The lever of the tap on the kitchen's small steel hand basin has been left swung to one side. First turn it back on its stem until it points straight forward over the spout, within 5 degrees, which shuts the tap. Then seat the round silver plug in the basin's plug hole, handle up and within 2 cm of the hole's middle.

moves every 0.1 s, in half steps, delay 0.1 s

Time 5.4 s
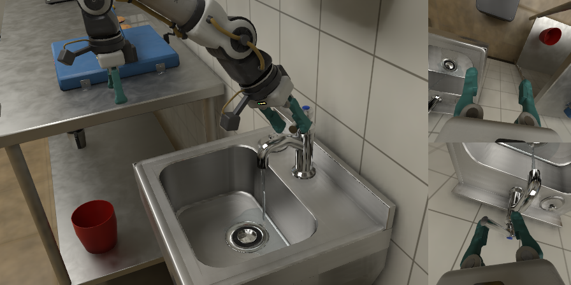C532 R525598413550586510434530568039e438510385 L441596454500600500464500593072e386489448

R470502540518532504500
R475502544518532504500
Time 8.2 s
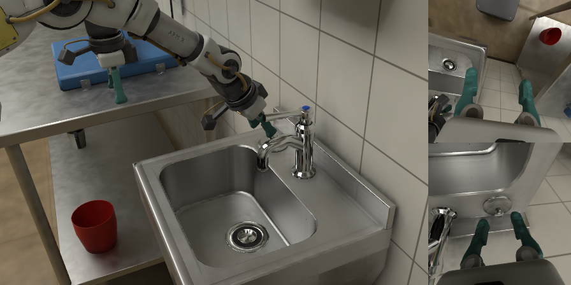C532 R517620449541587528443500582038e442530398 L441596455500600500464500593072e385488448

hold
R514514507
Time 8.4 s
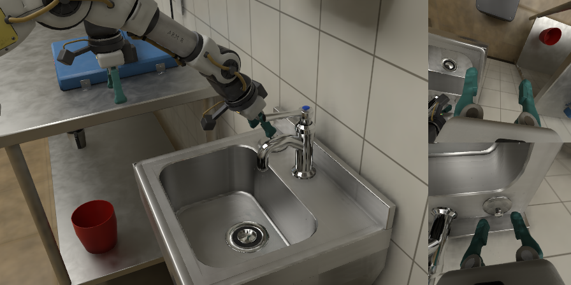C532 R517620449541587528443500582038e442530398 L441596455500600500464500593072e385489448

R526530516
R528538517
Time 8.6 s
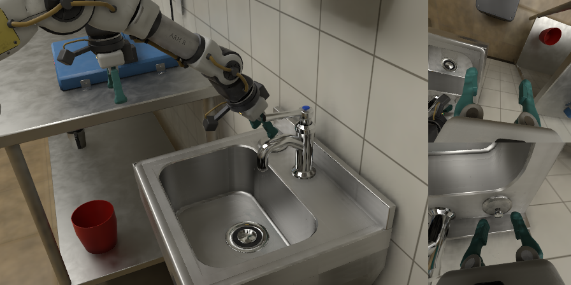C532 R519623451541587528443500582038e443536399 L441596455500600500464500593072e385489448

R521534512
R511520506
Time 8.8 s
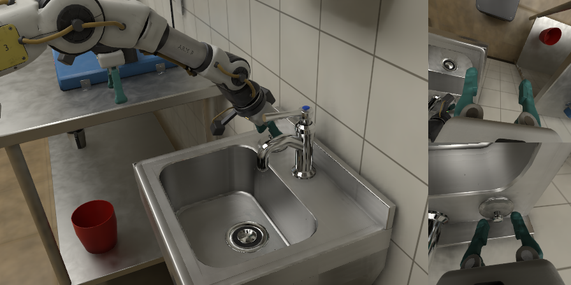C532 R522627452541587528443500582038e444542399 L441596455500600500464500593072e385489448

hold
hold
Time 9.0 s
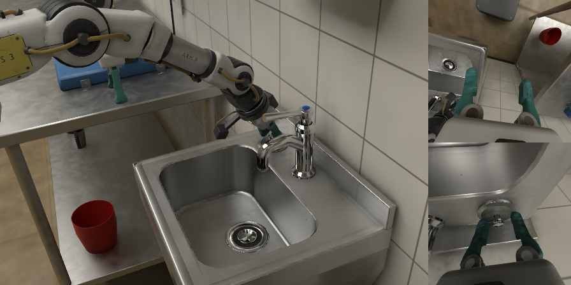C532 R523628453541587528443500582038e444544399 L441596455500600500464500593072e385488448

R496498499501500498471
R498498499
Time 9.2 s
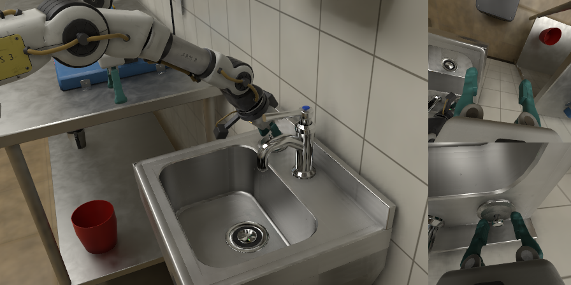C532 R522628453541587528443500582038e444544399 L441596455500600500464500593072e385488448

hold
hold
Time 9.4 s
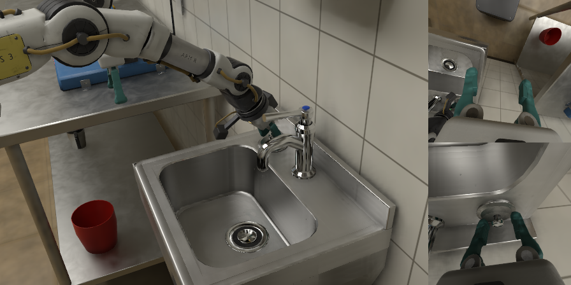C532 R522628453541586528443500582038e444544399 L441596455500600500464500593072e385489448

hold
hold
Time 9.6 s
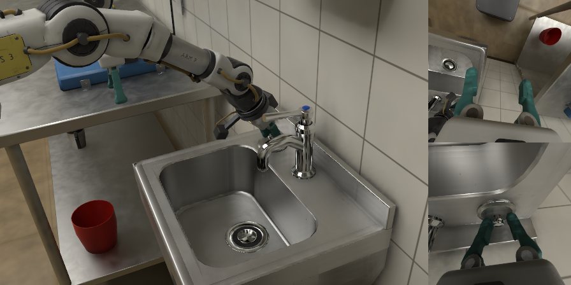C532 R522628453541586528443500582019e444544399 L441596455500600500464500593072e385489448

hold
hold
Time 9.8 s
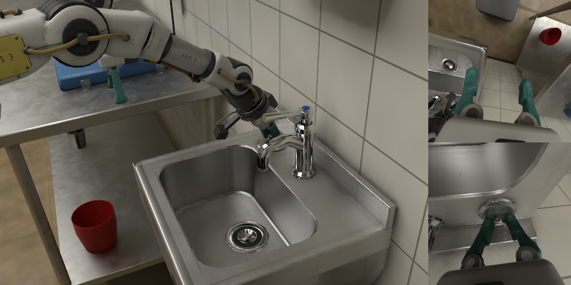C532 R522628453542586528443500582019e444544399 L441596455500600500464500593072e385489448

R497478497
R494460493500502500500
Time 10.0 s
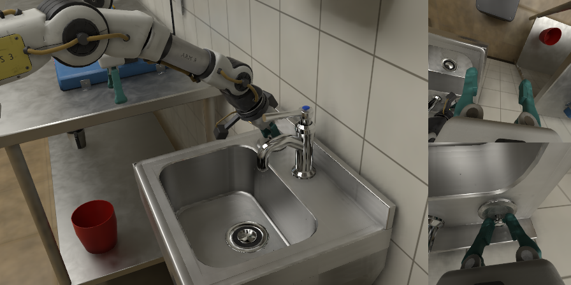C532 R522627453542586528443500582019e444543399 L441596455500600500464500593072e385489448

R481448482500512500500
R464452470499524502500
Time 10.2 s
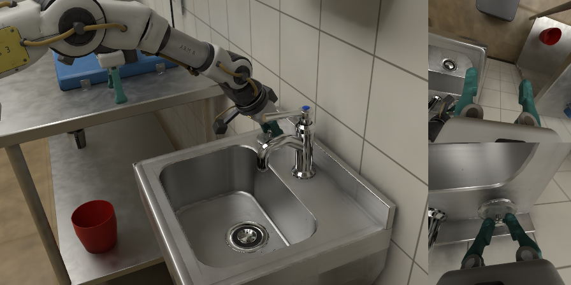C532 R521622452542586527446500584019e443537399 L441596455500600500464500593072e385489448

R453466455499532502500
R446482444500536500500
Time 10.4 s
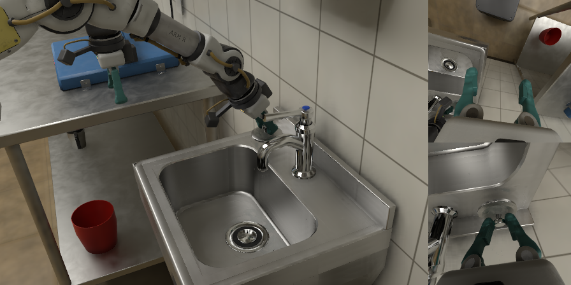C532 R517618448545586523455500589019e439528401 L441596455500600500464500593072e385489448

R447498437498538499500
R450508434497540501500
